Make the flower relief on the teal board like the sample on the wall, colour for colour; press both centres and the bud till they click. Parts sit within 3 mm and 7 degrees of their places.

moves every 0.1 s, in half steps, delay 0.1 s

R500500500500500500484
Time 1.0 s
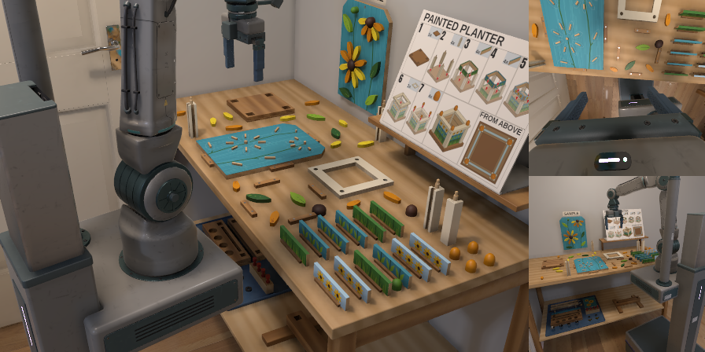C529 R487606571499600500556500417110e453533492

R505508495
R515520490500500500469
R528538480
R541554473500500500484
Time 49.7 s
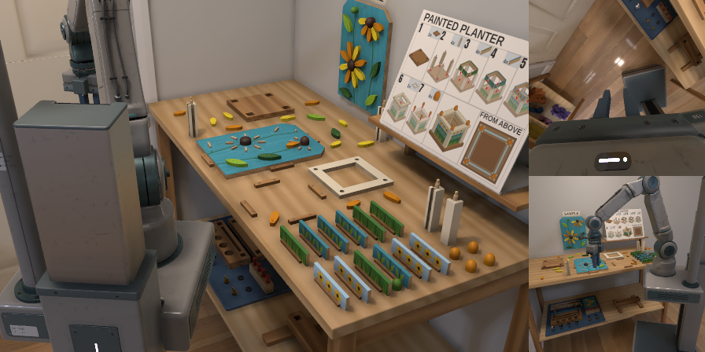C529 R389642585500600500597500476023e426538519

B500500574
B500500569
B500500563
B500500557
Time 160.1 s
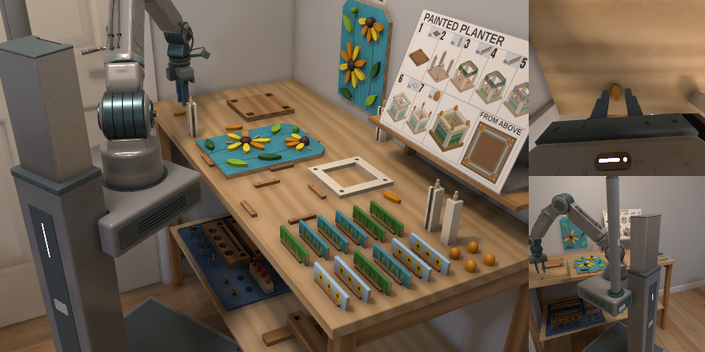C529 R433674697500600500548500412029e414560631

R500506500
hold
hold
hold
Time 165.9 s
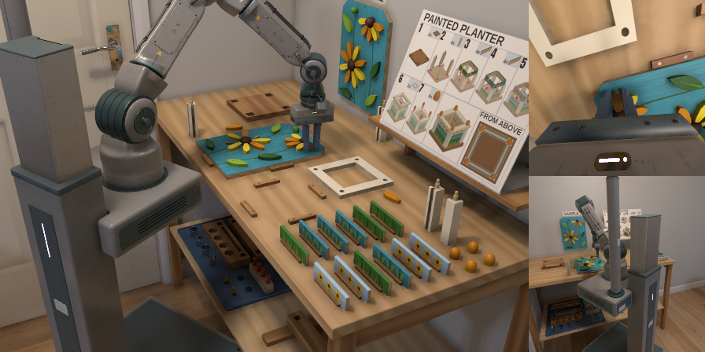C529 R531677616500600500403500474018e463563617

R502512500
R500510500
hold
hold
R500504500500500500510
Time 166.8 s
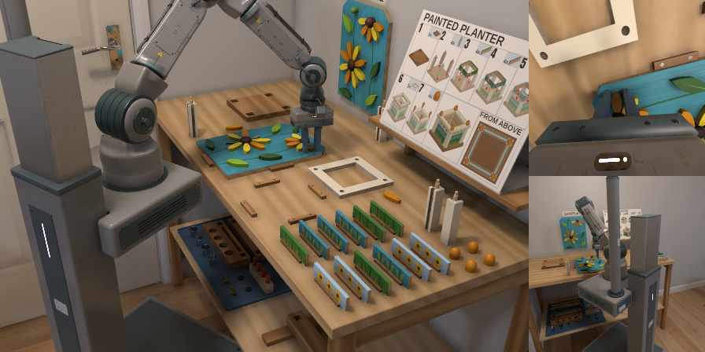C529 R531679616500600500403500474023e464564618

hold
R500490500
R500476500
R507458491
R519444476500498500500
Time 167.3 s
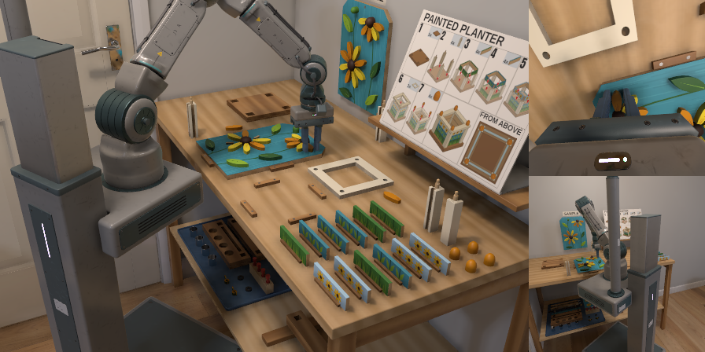C529 R531677616500600500403500474023e463563617

R534446451500494498500
R550460429500488498500
R560478416500484498503
R566492411502484498500
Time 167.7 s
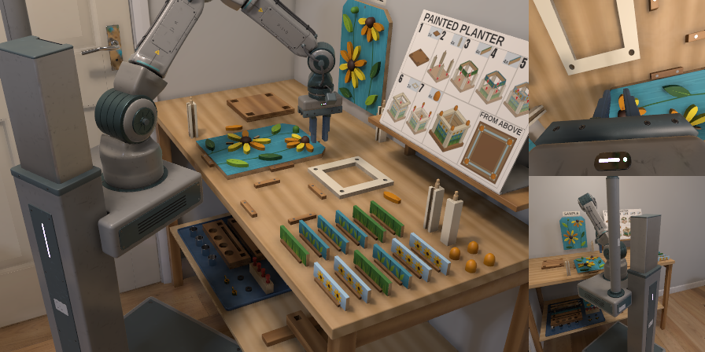C529 R538667608501600500405501470023e464559612

R566500411502482496500
R566504411502482496500e553520459
R566504411502482496500
R566502411502482496500
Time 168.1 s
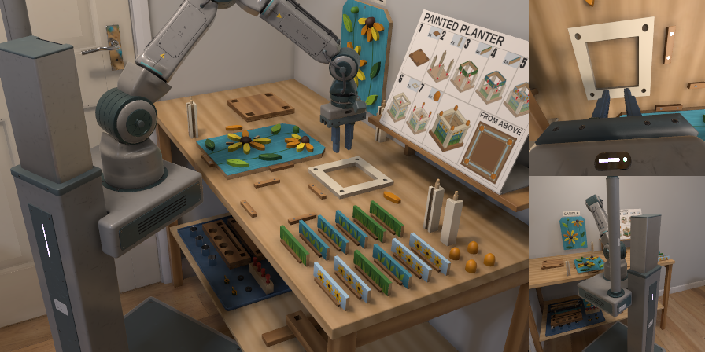C529 R551666590503600502409503459026e475562603

R566502411503482494503
R564506414503482496500
R562510414502484496500
R559518418502486496500
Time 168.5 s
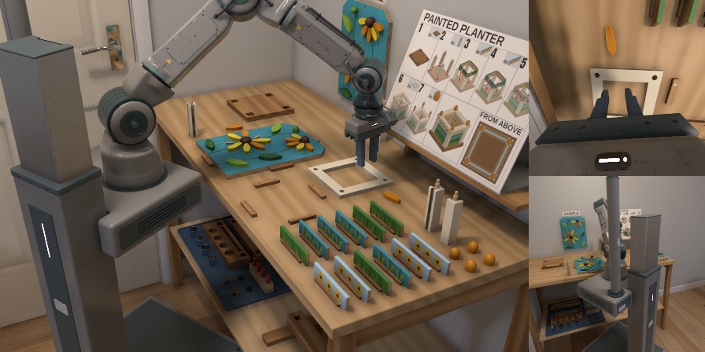C529 R565667572506600504415507447029e487568591

R546526434502490498500
R533536456
R517534478
R507524491500500498500
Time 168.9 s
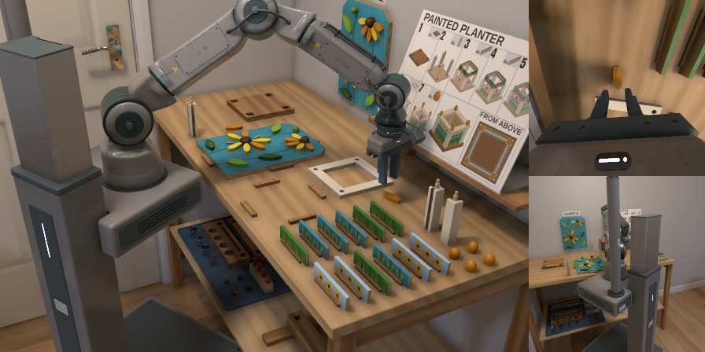C529 R575672558506600505419508441029e496576582

R502510498
hold
hold
hold
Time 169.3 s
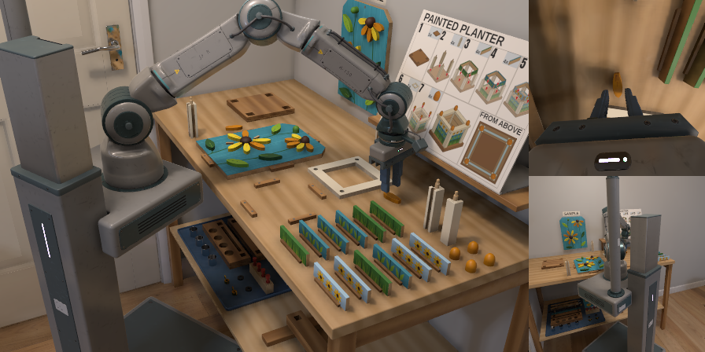C529 R576676557507600505420509441029e497578581

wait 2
R500508500
R500518500500502500500
R500528500
R500528500
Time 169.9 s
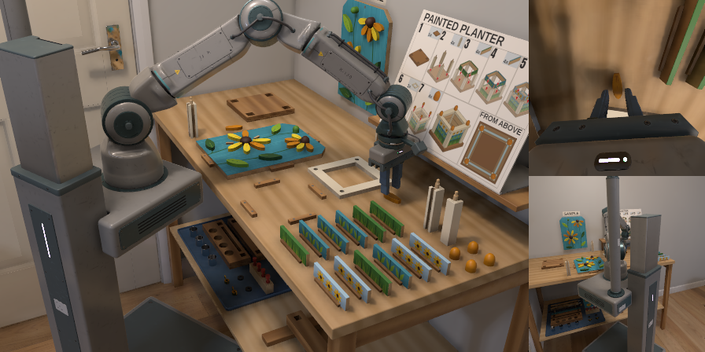C529 R576678557507600505419509442029e498579581

R500524500
R500516500
R500508500
hold
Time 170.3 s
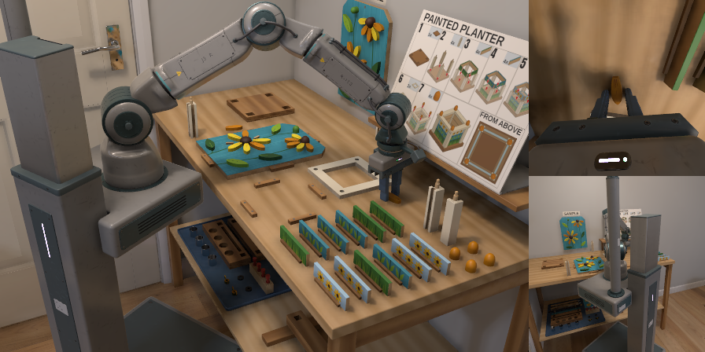C529 R576682557507600505419509442029e499581581

hold
R500500500500500500471
hold
hold
hold
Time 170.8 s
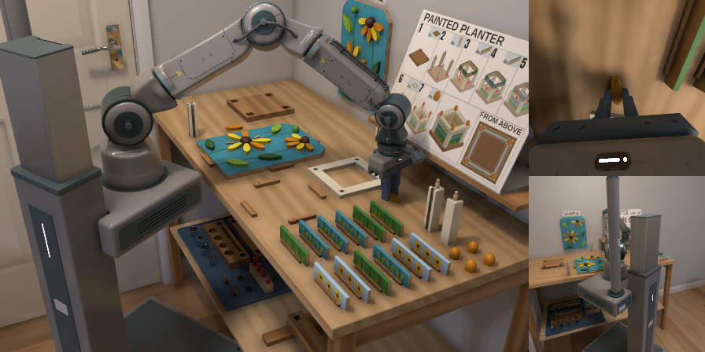C529 R576682557507600505419509442019e499581581

hold
hold
R500484500
R498464502
R485438510
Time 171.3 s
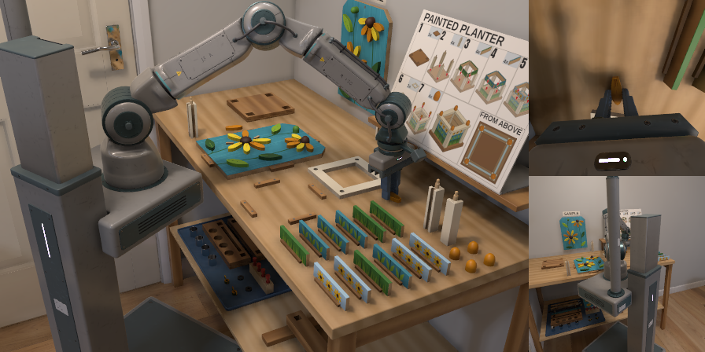C529 R576680557507600505419509442019e499581581

R466430522500496500500
R443436541498490500500
R422456556498484502500e436434540
R409478567498478502500
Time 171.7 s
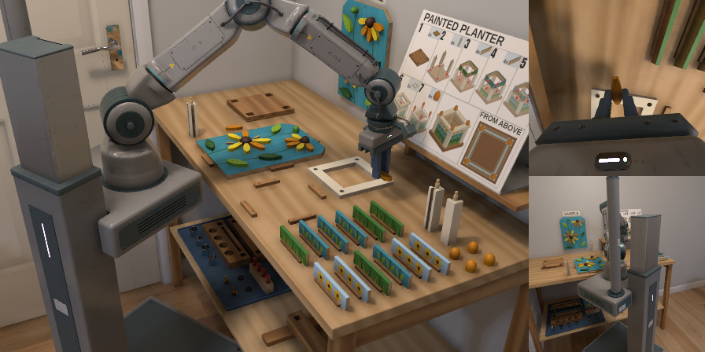C529 R567668563507600505422509438019e491570584

R404492570498472504500
R404498570498470504500
R404500568498470504500
R404502568496470502500
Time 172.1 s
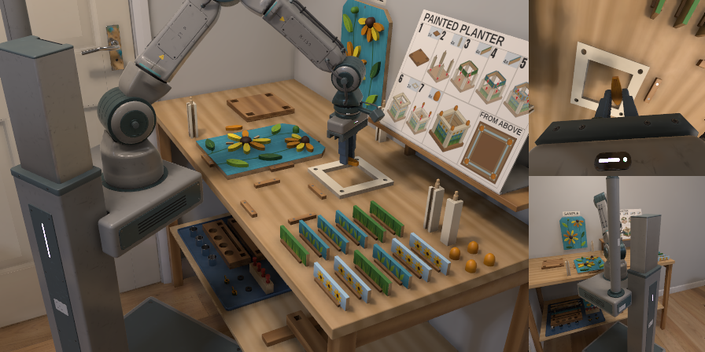C529 R548666577505600505435507424019e477558590

R404502568496468502500
R404502570498468502500
R404502568498468502500
R406502568498470502500
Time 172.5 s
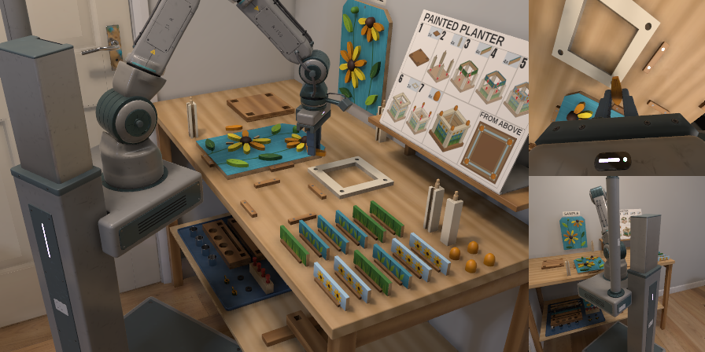C529 R528666591503600504453505412019e463549593

R406502570498470502500
R406502570498470502500
R404502568496468500500
R404502568496468500500
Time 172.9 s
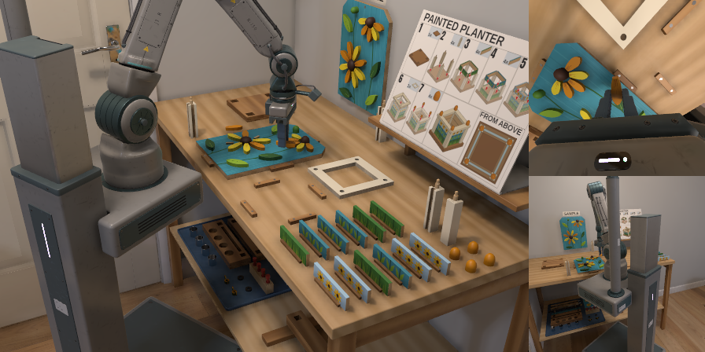C529 R509667604501600503473503404019e451543594

R404502570498470502500
R404502568498472502500
R406504568498474500500
R409508567498480500500
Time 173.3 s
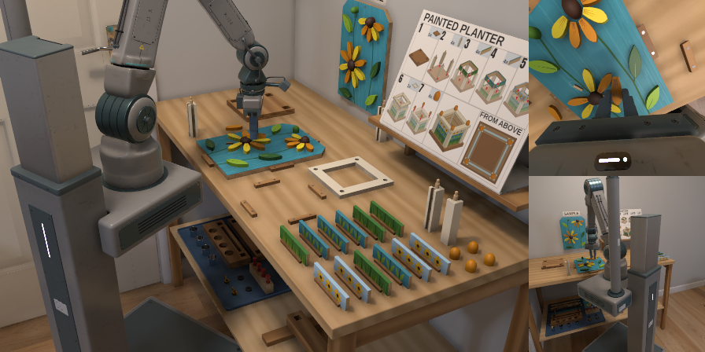C529 R489667618500600501495501400019e440540594

R417516560500486502500
R435526546500492502500
R457532529500496500500
R480526517
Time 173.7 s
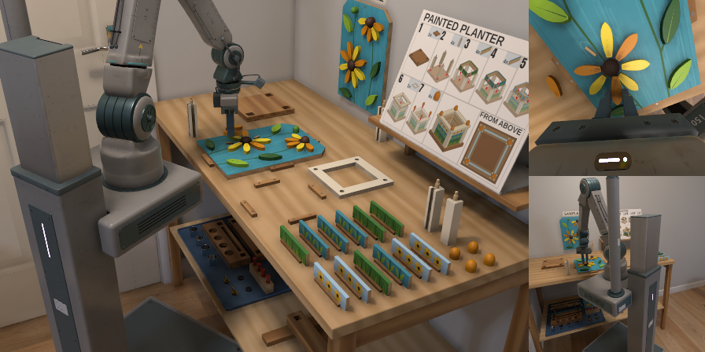C529 R473671629500600500504500400019e434540598

R493516505
R500506500
hold
hold
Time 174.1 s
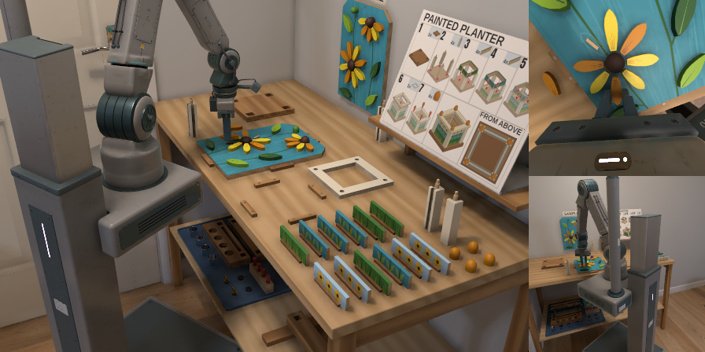C529 R472674630500600500504500400019e434541601

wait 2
R500508498500498500500
R500516496500496500500
R500518496
R500514500
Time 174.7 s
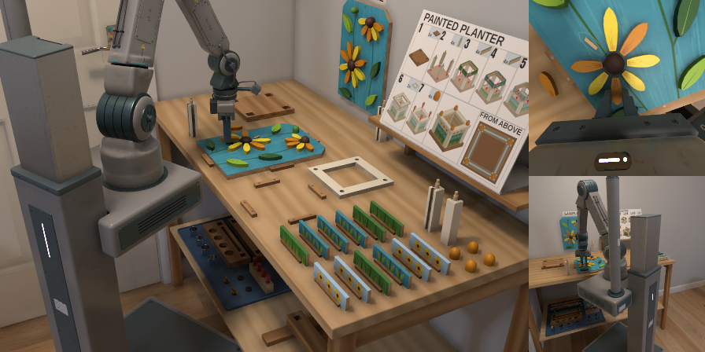C529 R472676630500600500505500400019e435542602

R500514500
R502514500
hold
hold
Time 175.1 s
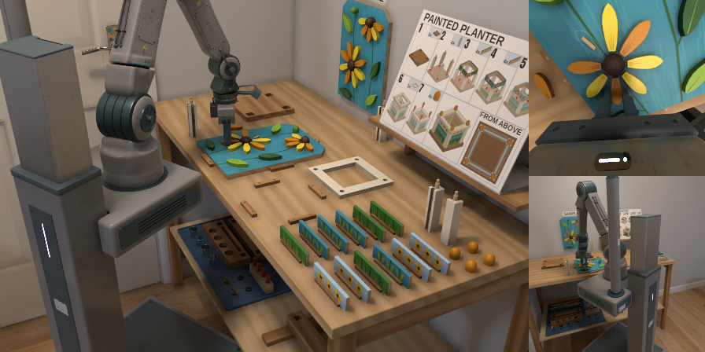C529 R472679630500600500505500400019e437543604

R500504500500500500510
R500504500500500500507
R502504500
hold
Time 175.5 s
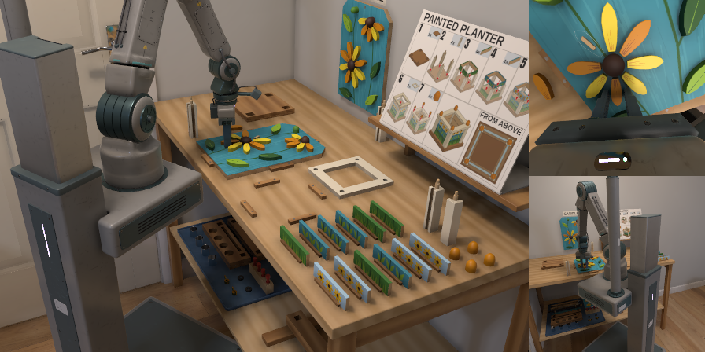C529 R472679630500600500505500400026e437543604

R500498500
R500486500
R500470504
R502450516500498500500
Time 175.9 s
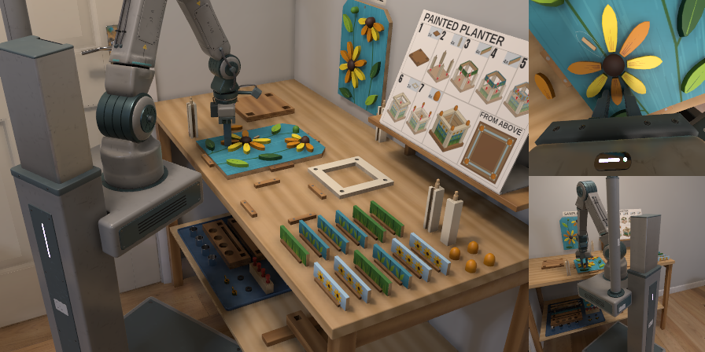C529 R472677630500600500506500400026e437543604

R504440534
R507452560500496500500
R512472583500492500503
R516492597498492500500
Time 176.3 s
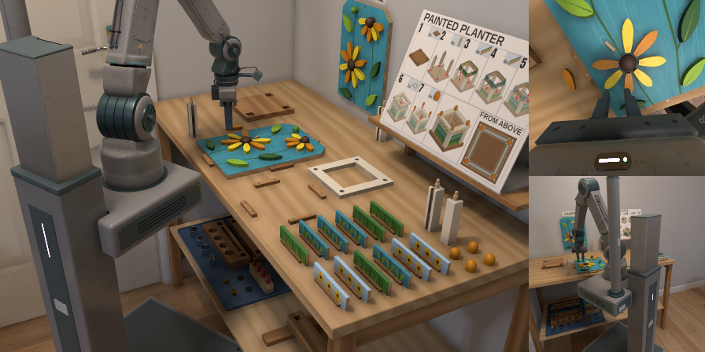C529 R473667639500600501508501400026e432540600

R514502599500492500500e502534566
R513516593500492500500e506538568
R512526583
R509534559500496500500
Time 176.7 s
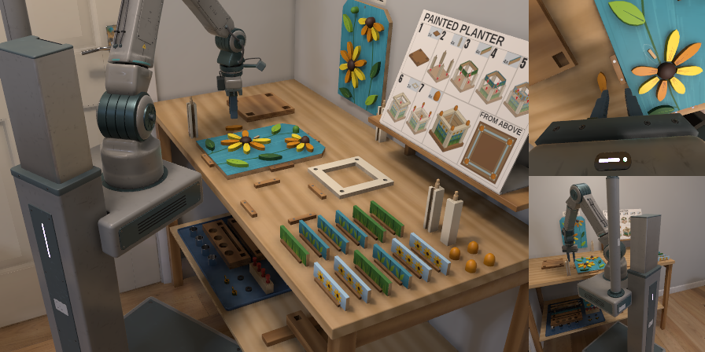C529 R476669658500600500514500401029e433547612

R506536534502498500503
R502528514
R500518504
hold
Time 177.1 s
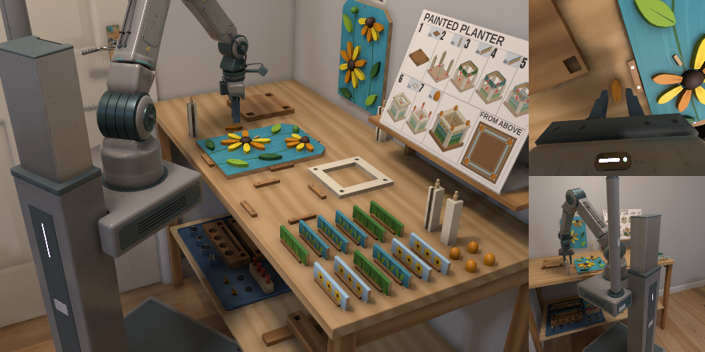C529 R477675665500600500515500401032e435553620

hold
hold
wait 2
R500510500
R500518500
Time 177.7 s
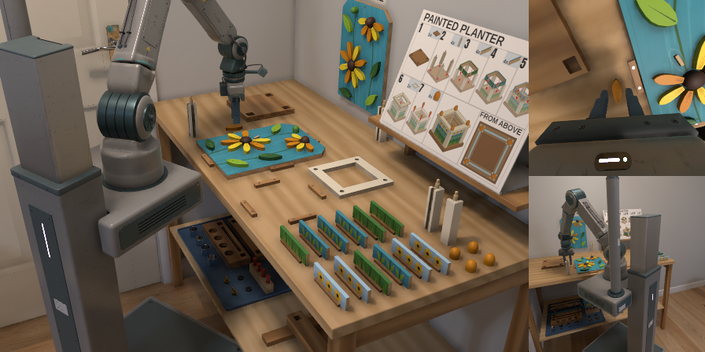C529 R477675665500600500515500401032e435553620

R500526500
R500528500
R500524500
R502516500
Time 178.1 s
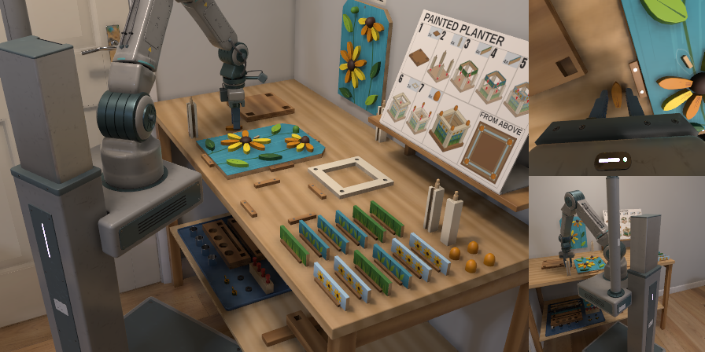C529 R477681665500600500515500401032e437555623

R502508500
hold
hold
R500498500500500500468
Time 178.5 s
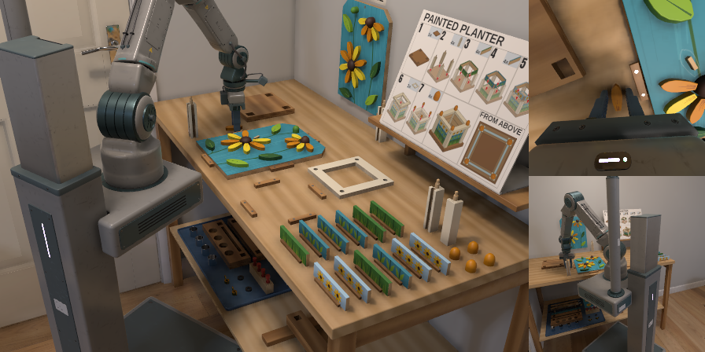C529 R477682665500600500515500401032e438556624

hold
R500500500
hold
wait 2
R500482500
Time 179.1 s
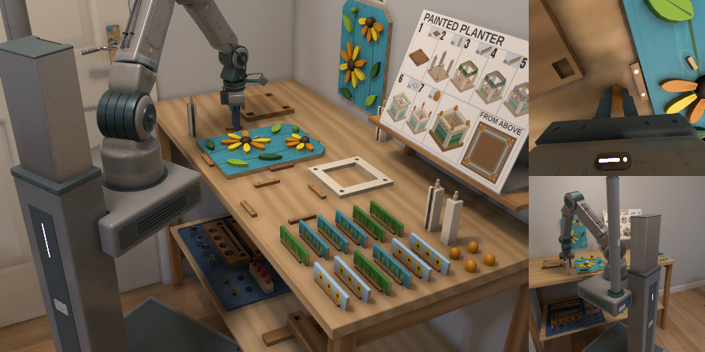C529 R477682665500600500515500401019e438556624

R502464498500498500500
R505442491500490500500
R512436482500480500500
R521442471500470500500
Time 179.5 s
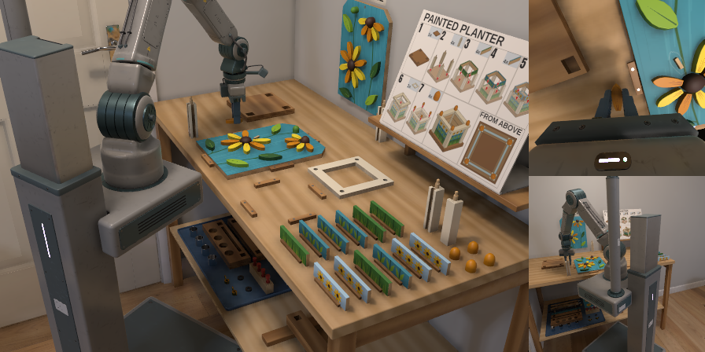C529 R478674664500600500519500402019e436553620

R527460460498464500500
R531478454498462500500
R534490451500462500500
R536498449500462500500
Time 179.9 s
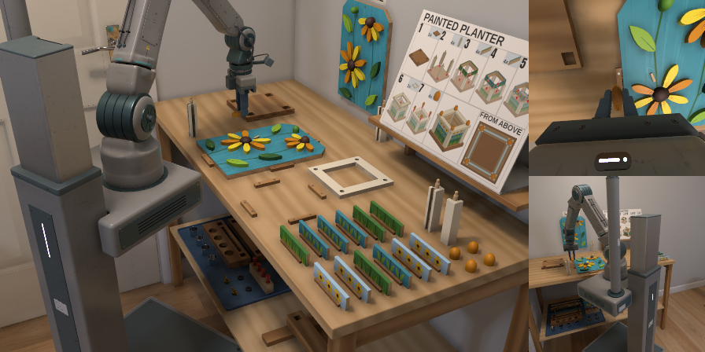C529 R483667656500600500543500410019e438548611

R538504449500460500500
R534510450498462500500
R532516452498466500500
R528526462500474500500
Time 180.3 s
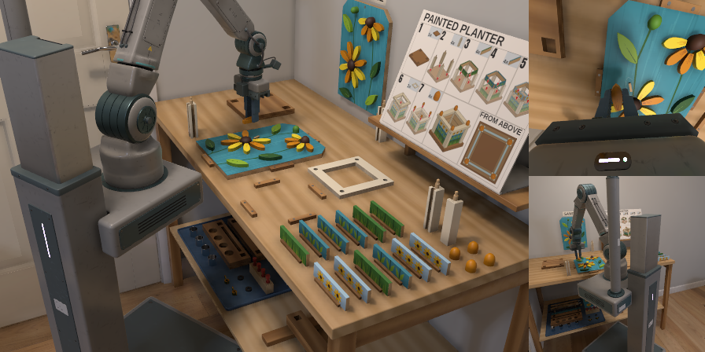C529 R491668646500600500566500425019e444546606

R521536471500484500500
R510530483
R503518494500498498500
hold
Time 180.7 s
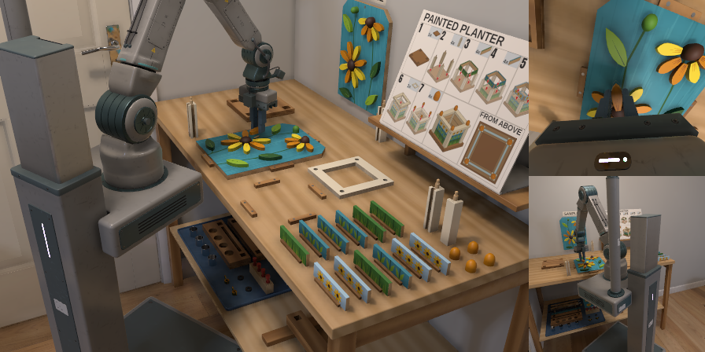C529 R494674640500600500573500432019e449548606

hold
hold
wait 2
R500508502500498500500
R498516502
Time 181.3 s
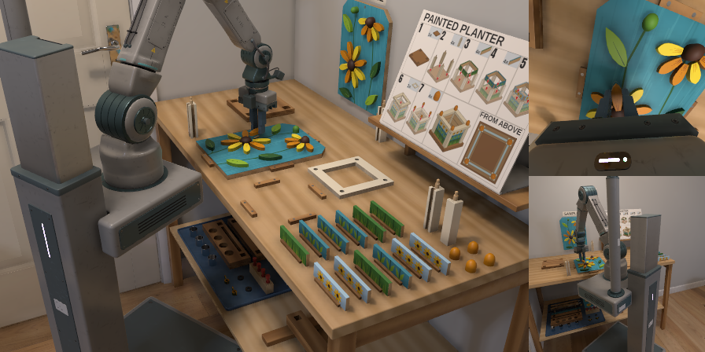C529 R494674640500600500573500432019e449548606

R498518502
R500514500
R502512500
R500514500
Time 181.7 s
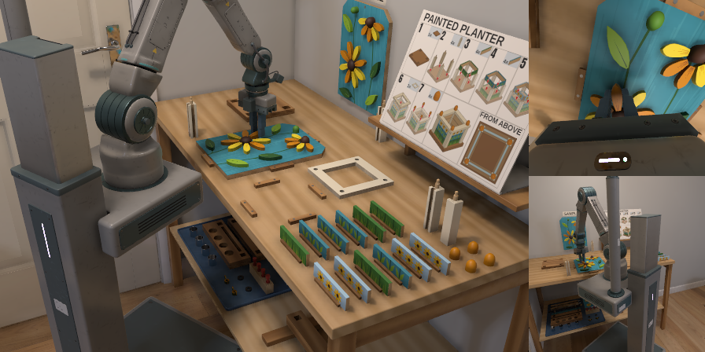C529 R494677641500600500574500433019e451550608

R500510500
hold
hold
R500504498500500500510
R500504498500500500507
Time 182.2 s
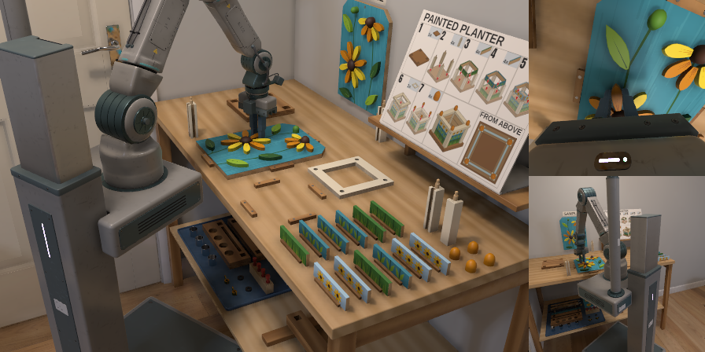C529 R494679641500600500574500433019e451550608

hold
hold
R500492500
R500478500
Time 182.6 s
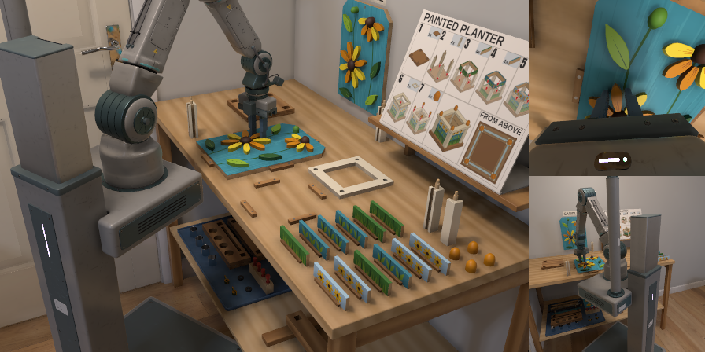C529 R494679641500600500574500433029e452550608

R498456498
R495436495
R488420487500500500521
R477412479
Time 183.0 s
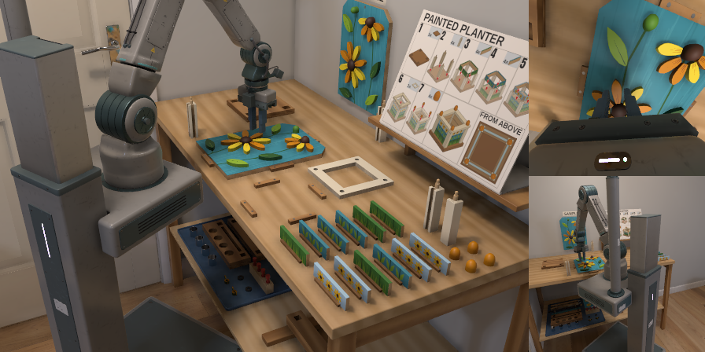C529 R494671640500600500574500433026e448547604

R468412470500500500538
R465418464
R467434464498502502521
R472450471
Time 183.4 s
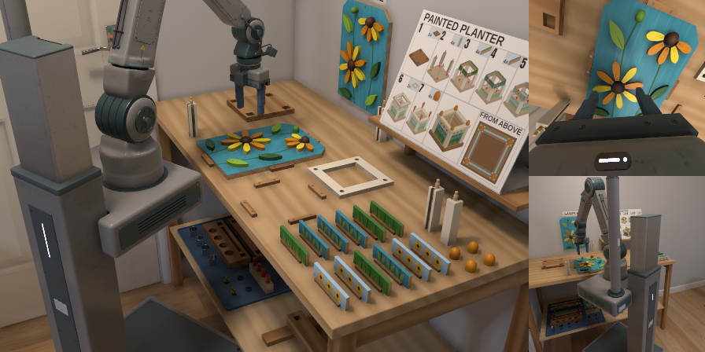C529 R488654635501600501574500433068e437538590

R479466478498500500520
R488480487
R495492495500500500500
hold
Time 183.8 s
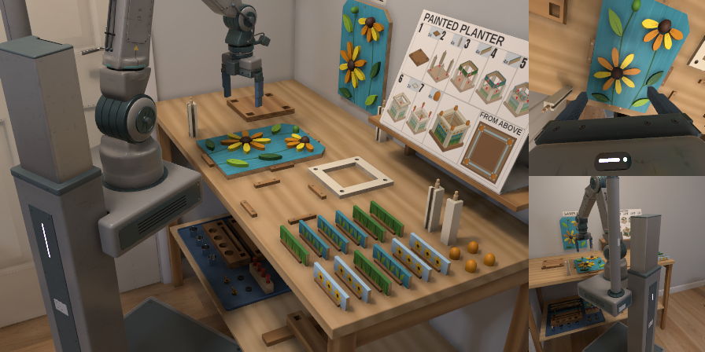C529 R484646630500600500574500432110e431535582

R500500500
hold
hold
hold
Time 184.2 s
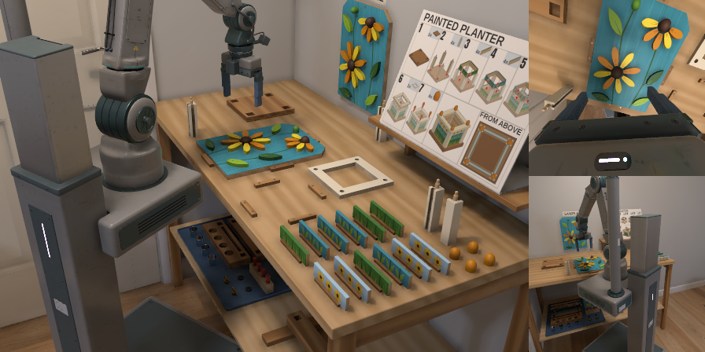C529 R483646630500600500573500432110e431535582

hold
hold
hold
hold
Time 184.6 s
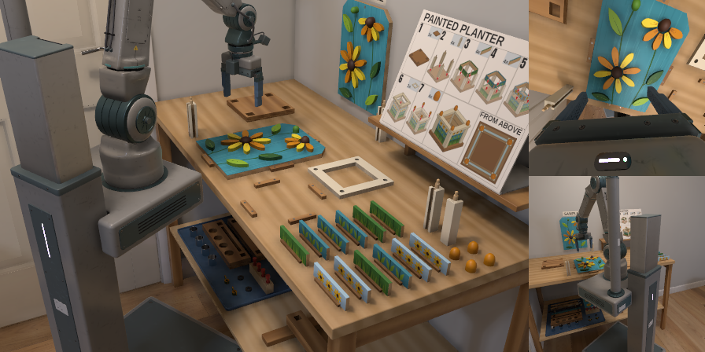C529 R483646630500600500573500432110e431535582

done
